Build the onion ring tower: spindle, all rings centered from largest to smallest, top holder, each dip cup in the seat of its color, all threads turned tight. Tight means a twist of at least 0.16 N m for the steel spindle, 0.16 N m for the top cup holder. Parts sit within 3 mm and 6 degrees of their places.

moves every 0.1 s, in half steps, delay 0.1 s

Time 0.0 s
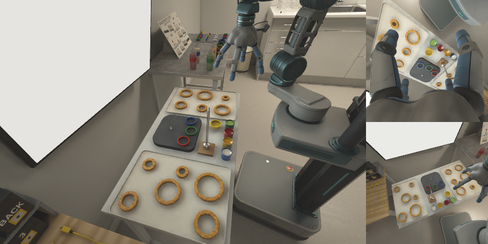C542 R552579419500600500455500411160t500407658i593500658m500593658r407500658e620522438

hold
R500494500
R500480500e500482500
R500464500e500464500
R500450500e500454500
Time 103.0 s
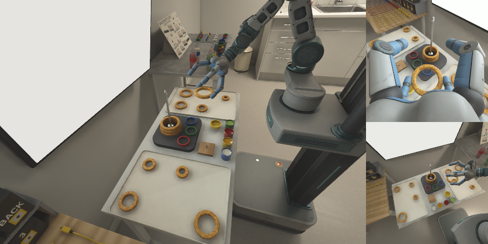C542 R513598425427547451488563577128t500430658i570500658m500577658r422500658e604516453

R432424465501496503500
R432426465
R430428464500498500500
R427434461500496500500
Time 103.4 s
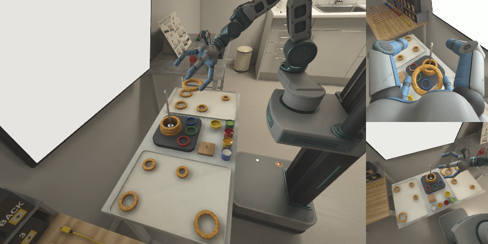C542 R499582417428547449486562577128t500430658i570500658m500577658r422500658e602512449

R421448459
R416466457499496502500
R420486456499496502500
R429506462e436520490
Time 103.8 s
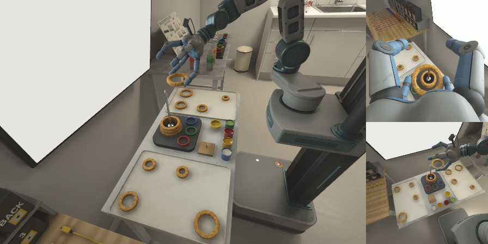C542 R483571409430547447484562576128t500430658i570500658m500577658r422500658e592513446

R448514473499498502500e449522494
R468514482
R484508492
hold
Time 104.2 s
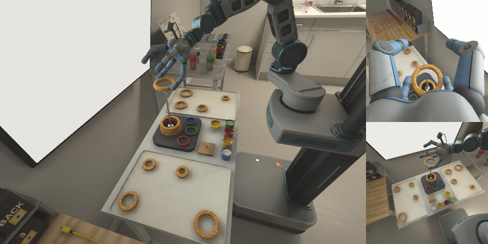C542 R471573402431547445482563576128t500430658i570500658m500577658r422500658e580517444

hold
hold
hold
hold
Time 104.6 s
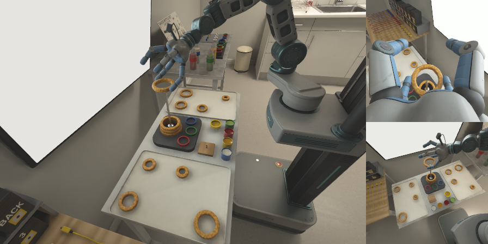C542 R470573402431547445482563576128t500430658i570500658m500577658r422500658e580517444

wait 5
R502516501
R504534501
R503556503
R503572503
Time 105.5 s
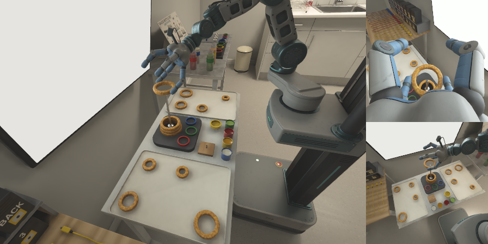C542 R471578402431547445482563576128t500430658i570500658m500577658r422500658e579518444

R503586503
R502594501
R500600500
R500600500e456550505
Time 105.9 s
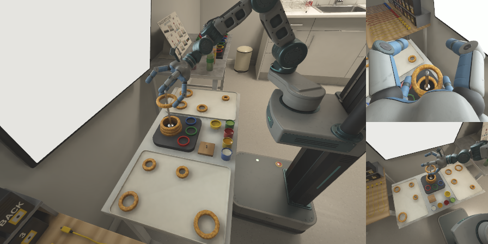C542 R471596402431547445482563576128t500430658i570500658m500577658r422500658e572523445

R500596500
R502588501
R500576500
R500558500
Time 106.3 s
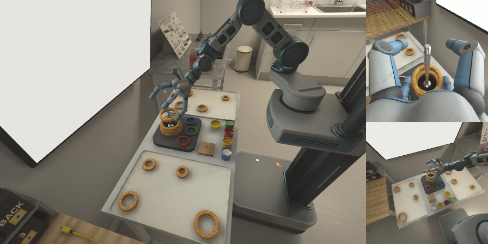C542 R471616402431547445482563576128t500430658i570500658m500577658r422500658e562533446

R502538501
R502524501
R500512500
hold
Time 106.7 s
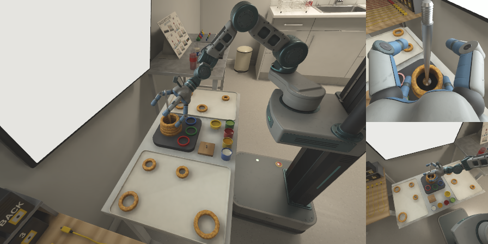C542 R471624403431547445482563576128t500430658i570500658m500577658r422500658e558539447

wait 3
Rr505500501
Rt500496500i504500499m500498500r502500500
Rt500491500i509500499m500502500r498500500
Rt500489500i511500499m500504500r496500500
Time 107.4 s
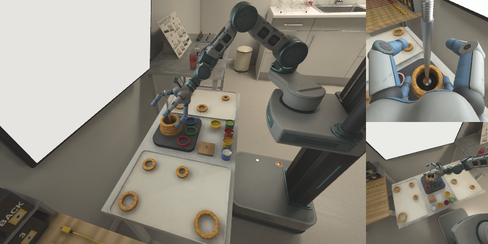C542 R471624402431547445482563576129t500430658i570500658m500578657r422500658e558539447

hold
Rm500502500r498500500
hold
hold
R502486501t500494500i506500500m500505500r495500500
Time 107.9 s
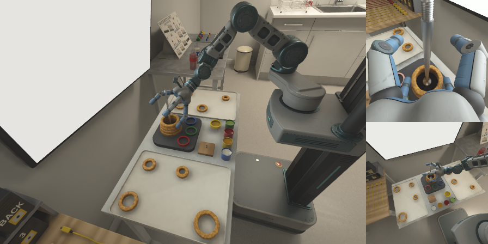C542 R471624402431547445482563576144t500419658i581500657m500582657r418500658e558539447

R505472504i507500500m500506500r494500500
R514474515501504498500t500495500m500505500r495500500
R526486528501510498500m500502500r498500500
R544498548500516500500
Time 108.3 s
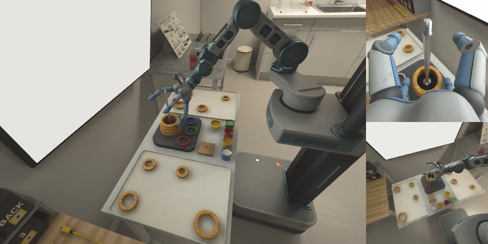C542 R472620404430547446483562576156t500413658i587500657m500587657r413500657e561535447

R556502563500520500500i498500501m500498501r501500501e553484519
R562506577500524500500t500503501i495500502m500495502r505500502
R559508585500526500500t500501500i499500500m500499500r501500500
R552512593500526500500t500502501i497500501m500497501r503500501
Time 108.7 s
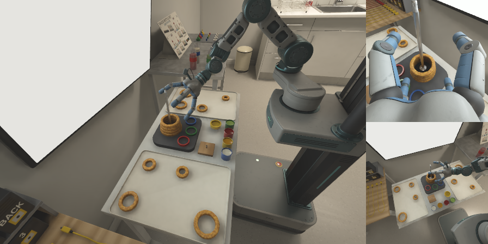C542 R483620417423547456494562578155t500412658i586500658m500586658r413500658e571531451

R542512598500526500500t500501499i501500499m500501499r500500499
R529512602500526500500t500501500i498500500m500497500r502500500
R518512604500524500500t500501499i500500499m500500499r500500499e530508536
R511514606500524500500t500502501i497500501m500497501r503500501e528512534
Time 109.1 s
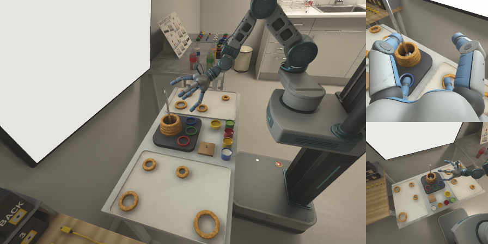C542 R492622437416547472509562578151t500415658i585500658m500584658r416500658e579530457

R509514605500524500500t500499500i501500500m500501500r499500500e517512536
R507516605500526500500t500502501i497500501m500496501r503500501e511512534
R507518605502526501500t500501499i500500499m500501499r500500499e509516533
R509518605502524501500t500501500i498500500m500498500r502500500e509516535
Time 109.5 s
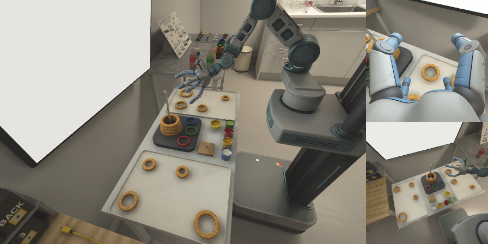C542 R494625460413547487522563575149t500415658i584500658m500583658r417500659e583533465

R512518604500524500500t500500499i501500499m500501499r499500499e511516534
R510518597500522500500t500502500i497500500m500496500r503500500e511514529
R510516584501520498500t500499500i501500500m500501500r498500500e506514525
R506512561500516500500t500499500i501500500m500502500r499500500e503510516
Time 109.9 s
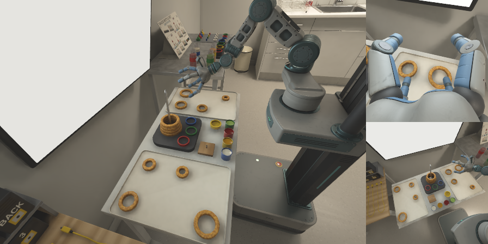C542 R496629482412547502534562570145t500417658i582500658m500581658r418500658e585537472

R503508539500510500500r498500499
R501502520502506501500
R502502507t500501500
hold
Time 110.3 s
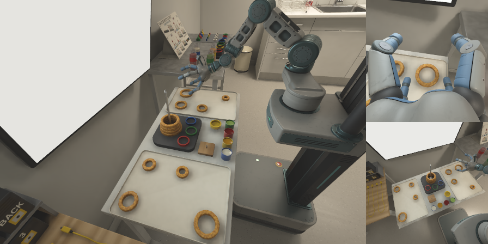C542 R497631492412547509540562567148t500416658i583500658m500583658r417500658e586539475

hold
hold
R489508500
R478516501
